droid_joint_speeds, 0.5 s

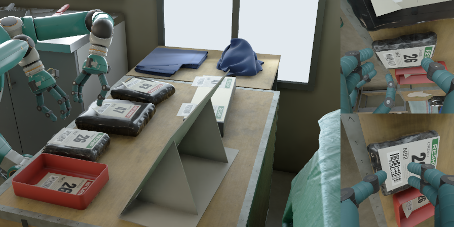R joints 126 52 -74 123 76 -95 99, 482 -41 108, 41 -2 -91, 91 1 41, 30, tips 0 -24 145, 12 23 147, -12 23 147. L joints 112 66 -62 100 -70 73 51, 534 58 125, -3 -51 -86, 99 -13 5, 70, tips 0 45 145, 12 -43 147, -12 -43 147. Torso joints 285. Base. Camera 1271 -1027 713, -34 83 -45, 93 37 -3

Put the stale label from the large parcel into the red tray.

[-0.01, 0.01, 0.00, 0.01, 0.00, 0.01, 0.00, 0.76, 0.000, 0.000, 0.000, 0.000, 0.000, 0.000, 0.000, 0.000, 0.000, 0.01, -0.01, 0.00, -0.01, -0.01, 0.00, 0.01, 0.44, 0.000, 0.000, 0.000, 0.000, 0.000, 0.000, 0.000, 0.000, 0.000, 0.000, 0.022, 0.139, 0.107]
